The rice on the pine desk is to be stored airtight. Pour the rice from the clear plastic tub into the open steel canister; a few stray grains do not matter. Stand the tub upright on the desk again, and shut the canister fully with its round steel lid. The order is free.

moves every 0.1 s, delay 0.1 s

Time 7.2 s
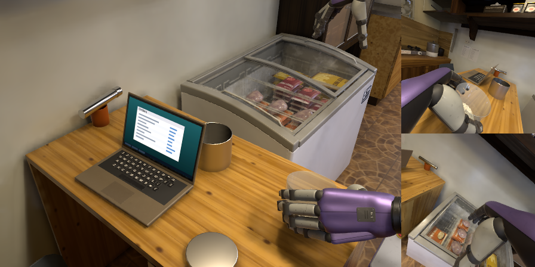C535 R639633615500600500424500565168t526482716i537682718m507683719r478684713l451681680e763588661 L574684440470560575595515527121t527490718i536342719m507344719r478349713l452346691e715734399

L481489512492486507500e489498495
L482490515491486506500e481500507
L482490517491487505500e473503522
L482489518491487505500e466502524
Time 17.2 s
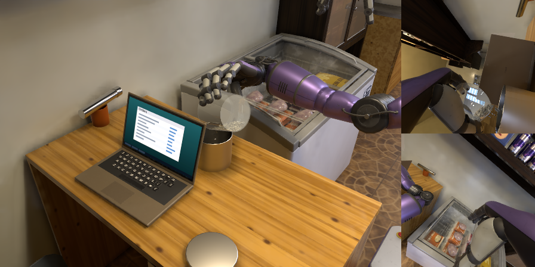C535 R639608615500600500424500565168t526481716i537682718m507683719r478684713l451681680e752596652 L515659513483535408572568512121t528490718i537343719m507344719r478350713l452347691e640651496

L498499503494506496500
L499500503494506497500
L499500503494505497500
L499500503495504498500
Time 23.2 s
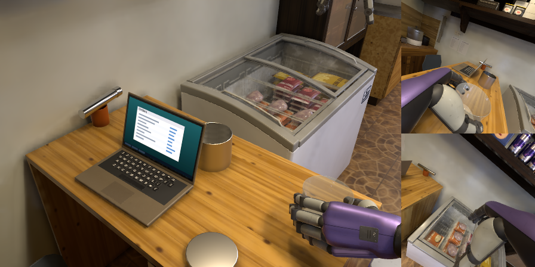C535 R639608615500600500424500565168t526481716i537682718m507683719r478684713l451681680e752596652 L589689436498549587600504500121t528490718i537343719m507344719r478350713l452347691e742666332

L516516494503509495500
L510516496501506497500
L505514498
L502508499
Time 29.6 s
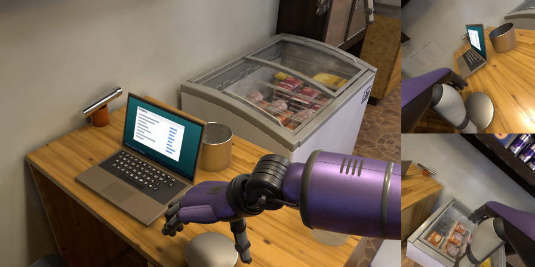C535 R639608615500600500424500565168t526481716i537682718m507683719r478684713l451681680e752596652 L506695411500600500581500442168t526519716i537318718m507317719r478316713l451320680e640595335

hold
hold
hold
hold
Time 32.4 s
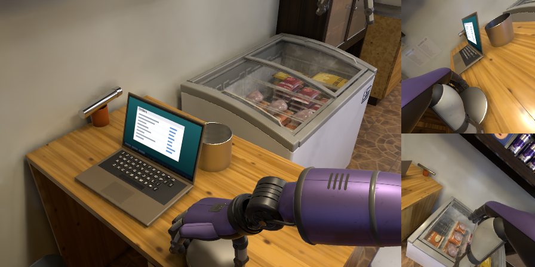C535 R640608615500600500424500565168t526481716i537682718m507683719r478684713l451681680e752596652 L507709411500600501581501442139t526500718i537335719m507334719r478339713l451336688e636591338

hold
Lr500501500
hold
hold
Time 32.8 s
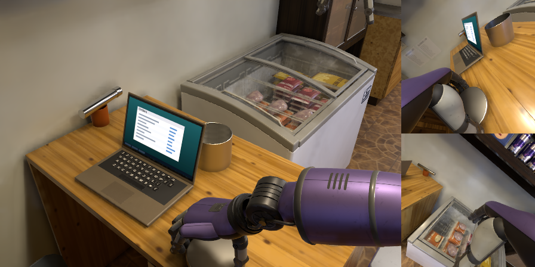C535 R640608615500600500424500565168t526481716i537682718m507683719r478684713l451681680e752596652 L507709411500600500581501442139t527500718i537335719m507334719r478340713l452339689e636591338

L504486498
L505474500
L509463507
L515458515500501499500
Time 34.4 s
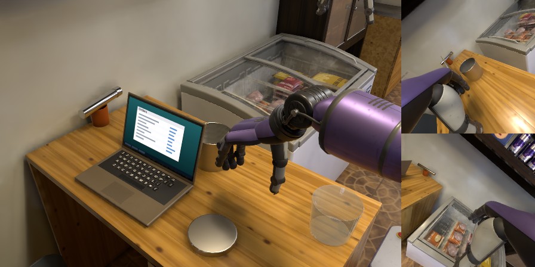C535 R640608616500600500424500565168t526481716i537682718m507683719r478684713l451681680e752596652 L539676456499600498562499422127t526495718i537342719m507341719r478340713l452338689e639594335

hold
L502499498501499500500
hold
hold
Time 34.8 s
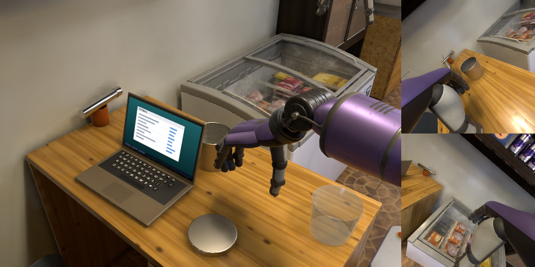C535 R640608615500600500424500565168t526481716i537682718m507683719r478684713l451681680e752596652 L538677454498600498564500423128t526495718i537341719m507341719r478340713l452338689e640596334

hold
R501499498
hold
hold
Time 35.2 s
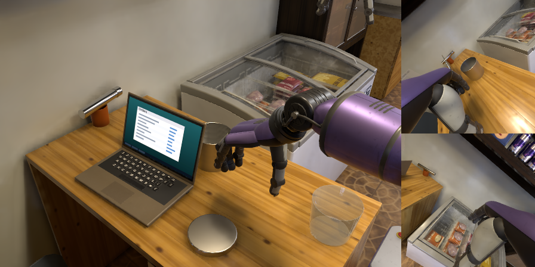C535 R640608615500600500424500565168t526481716i537682718m507683719r478684713l451681680e752596652 L538677454498600498564500423128t526495718i537341719m507341719r478340713l452338689e640596335

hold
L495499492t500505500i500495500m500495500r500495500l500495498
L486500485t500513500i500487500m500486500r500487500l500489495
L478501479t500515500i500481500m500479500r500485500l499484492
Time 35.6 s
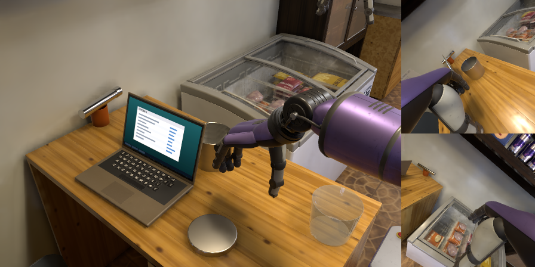C535 R640608616500600500424500565168t526481716i537682718m507683719r478684713l451681680e752596652 L535677452498600498564500423134t526498718i537338719m507338719r478337713l452335688e640596335

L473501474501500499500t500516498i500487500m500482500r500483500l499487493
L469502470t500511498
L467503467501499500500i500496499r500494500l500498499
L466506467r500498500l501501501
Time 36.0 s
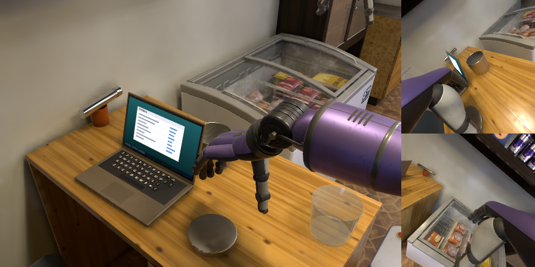C535 R640608616500600500424500565168t526481716i537682718m507683719r478684713l451681680e752596652 L523679441500600499562500422168t526518716i537322719m507317719r478317713l451320680e638592336

L468512468500498501500
L475521475500498501500l500499500e475471528
L483527482
L492530489
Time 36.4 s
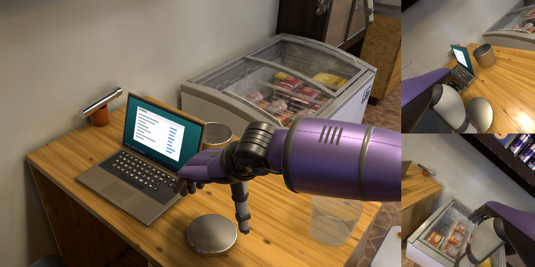C535 R640608616500600500424500565168t526481716i537682718m507683719r478684713l451681680e752596653 L509687429502600502562500422168t526519716i537318718m507317719r478316713l451320681e631583344

L499524495
L503512498
hold
L504498500
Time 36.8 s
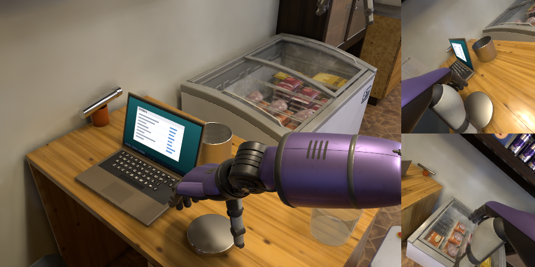C535 R639608616500600500424500565168t526481716i537682718m507683719r478684713l451681680e752596652 L507695428501600501563500423168t526519716i537318718m507317719r478316713l451321681e629582346

hold
hold
hold
hold
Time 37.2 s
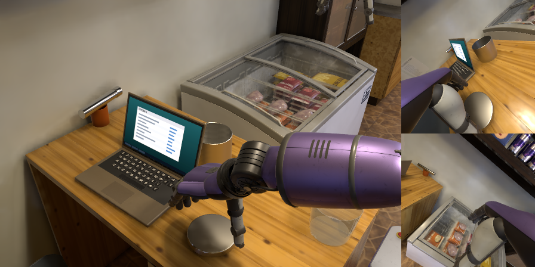C535 R639608616500600500424500565168t526481716i537682718m507683719r478684713l451681680e752596652 L507695428500600500564500423168t526519716i537318718m507317719r478316713l451321681e630583345

hold
hold
hold
hold
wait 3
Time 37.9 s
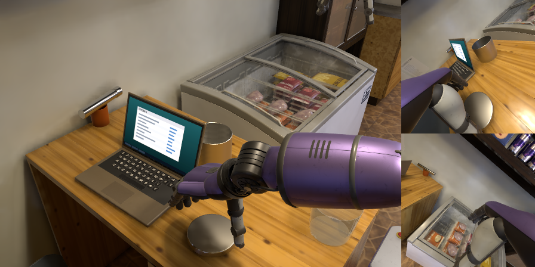C535 R640608616500600500424500565168t526481716i537682718m507683719r478684713l451681680e752596652 L508695428500600501564500423168t526519716i537318718m507317719r478316713l451321681e630583345

hold
hold
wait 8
L503505498t500496501r500504500l500501501
L503514498i500503501m500504500
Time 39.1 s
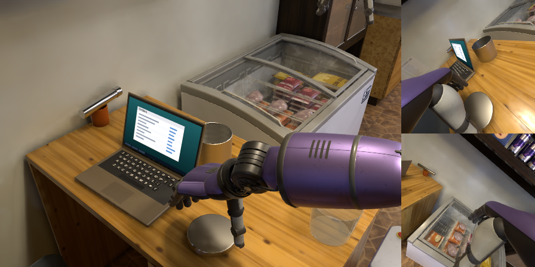C535 R640608616500600500424500565168t526481716i537682718m507683719r478684713l451681680e752596652 L508695428500600501564500423168t526519716i537318718m507317719r478316713l451321681e630583345

L503520498t500497501e481486526
L503521498e480487527
L502518498e482492525
L503515498e483497523
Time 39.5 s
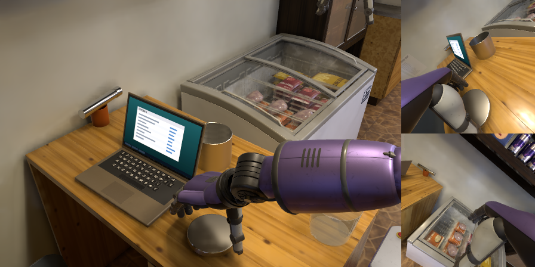C535 R639608616500600500424500565168t526481716i537682718m507683719r478684713l451681680e752596653 L508704428501600501563500423168t526515717i537320719m507321719r478320713l451322681e626580349

L503511498e486498520
L503507499
L503502499
hold
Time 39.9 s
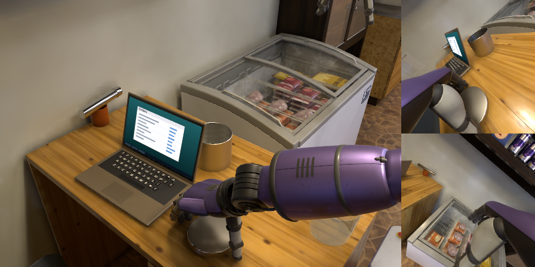C535 R640608615500600500424500565168t526481716i537682718m507683719r478684713l451681680e752596652 L507709429500600501563501423168t526515717i537320719m507322719r478320713l451322681e625581351

L503501497m500498500
hold
Lt500493501i500503500m500504500r500504500
L503499497499500499500t500486500i500511500m500513500r500512500l500506503
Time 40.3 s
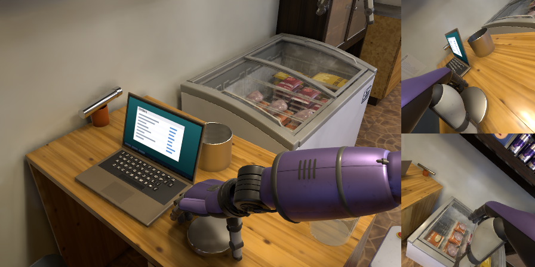C535 R640608616500600500424500565168t526481716i537682718m507683719r478684713l451681680e752596652 L507710429499600502564502423168t526515717i537321719m507323719r478320713l451322681e625581351

L503498497t500486501i500511500r500512500
Lt500488500i500510499m500513500r500512500
L503498497i500510500m500501501r500505500l500503502
Lt500498500i499500500m500501501r500505500l500504502
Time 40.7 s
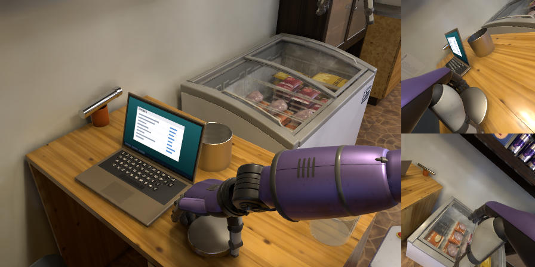C535 R640608616500600500424500565168t526481716i537682718m507683719r478684713l451681680e752596652 L507709429499600501564501423142t526503717i537334719m507334718r478335713l451328684e625581351

Lt500485502i500505502m500504501r500503500l500508504
Lt501470502i499512502m500508500
Lt502459501i500520502m501512500
hold
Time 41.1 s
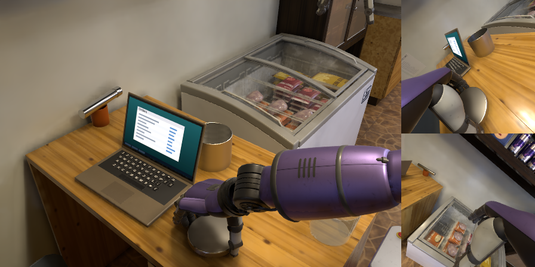C535 R640608615500600500424500565168t526481716i537682718m507683719r478684713l451681680e752596652 L508709429499600501564501423140t526500718i537334720m507334719r478339713l451336688e625581351

Ll500501500
Lt501463500m500513500
hold
hold
L503488497
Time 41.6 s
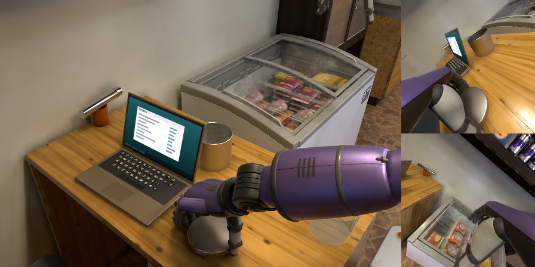C535 R640608616500600500424500565168t526481716i537682718m507683719r478684713l451681680e752596652 L508709429500600501564501423139t526499718i537334720m507334719r478339713l452337688e625581351

L504476498
L507464503e499494502
L513458508e501497499
L518460514e500497500
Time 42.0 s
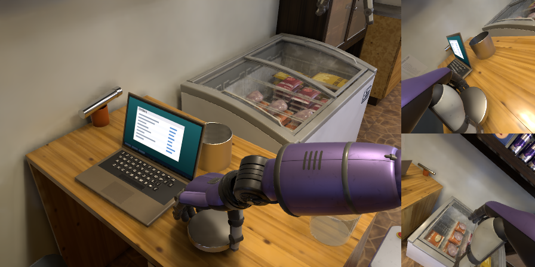C535 R639608615500600500424500565168t526481716i537682718m507683719r478684713l451681680e752596652 L508702430499600501564502423139t526499718i537334720m507333719r478339713l452337688e628582347

L524465519500501499500
L530471525500503498500
L535474530500505498500
L538477533500506498500
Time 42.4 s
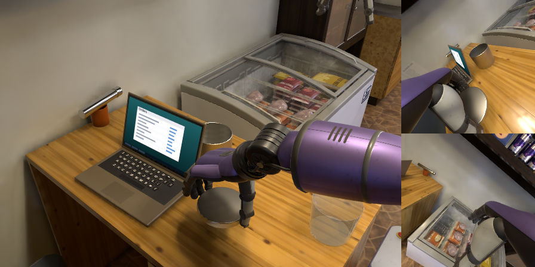C535 R639608615500600500424500565168t526481716i537682718m507683719r478684713l451681680e752596652 L516687439498600501564502423139t526499718i537334720m507333719r478339713l452337688e635587339

L540480535500507498500
L541483536500508498500
L540486537501509498500
L537487539501509497500
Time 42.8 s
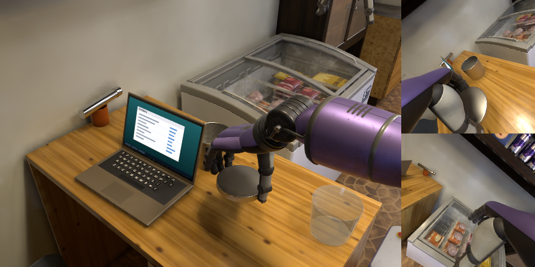C535 R640608615500600500424500565168t526481716i537682718m507683719r478684713l451681680e752596652 L531679455497600500557501418139t526499718i537334720m507333719r478339713l452337688e636589338

L532487542501509497500
L524486546501508498500
L515487548502508499500
L502488549502507499500
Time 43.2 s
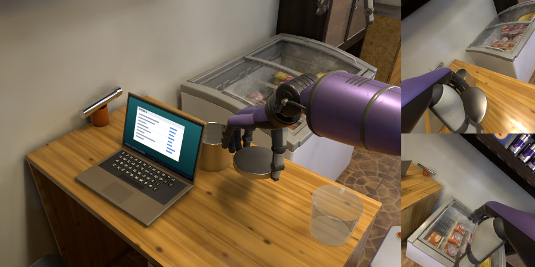C535 R640608615500600500424500565168t526481716i537682718m507683719r478684713l451681680e752596652 L544674477500600499545499411139t526499718i537334720m507333719r478339713l452337688e627571350

L489490548502506500500
L478491546503504501500
L469494541504502502500
L463496536504500502500
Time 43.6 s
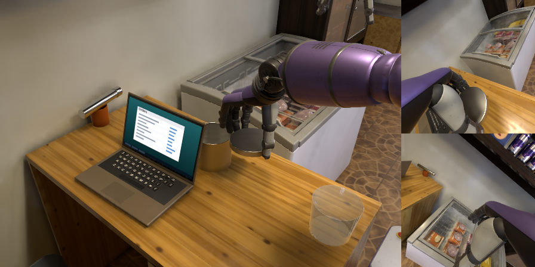C535 R640608616499600500424499565168t526481716i537682718m507683719r478684713l451681680e752596653 L537671497502600497536497407139t526499718i537334720m507333719r478339713l452337688e614558374

L460498532e475502562
L460498529e479506558
L462497526
L468498521
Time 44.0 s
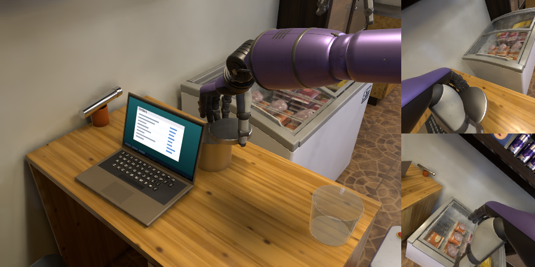C535 R639608616499600500424499565168t526481716i537682718m507683719r478684713l451681680e752596653 L522671510504600498535497406139t526499718i537334720m507333719r478339713l452337688e608558391

L476499516e489508543
L485498509e493502535
L494496504t502463500i498521501e495503523
Le496505516
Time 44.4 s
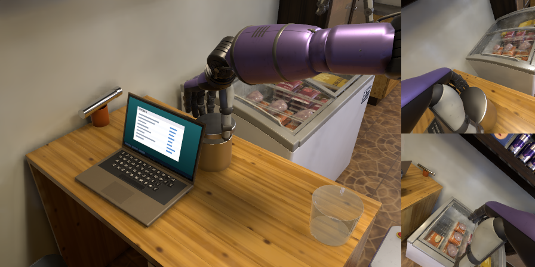C535 R639608616500600500424500565168t526481716i537682718m507683719r478684713l451681680e752596652 L510671518503600500536499407139t526499718i537334720m507333719r478339713l452337688e604560405

hold
hold
L501498499
hold
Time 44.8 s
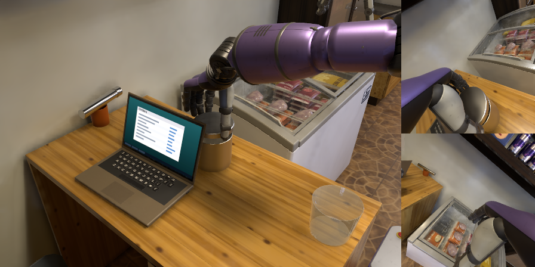C535 R639608615500600500424500565168t526481716i537682718m507683719r478684713l451681680e752596652 L510671518500600501537501407139t526499718i536334719m506333719r478339713l452337688e604559404

hold
hold
L502496499
hold
hold
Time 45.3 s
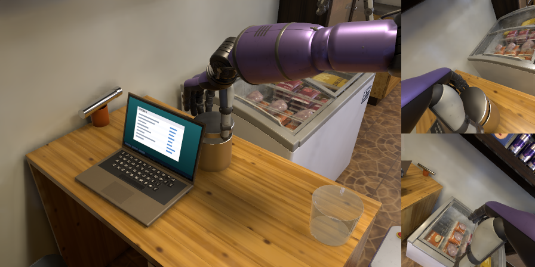C535 R639608616500600500424500565168t526481716i537682718m507683719r478684713l451681680e752596652 L510670518500600501537501407139t526499718i536334719m506333719r478339713l452337688e604559404

hold
hold
L501504499
L501510500e493511527
L502513500e493508530
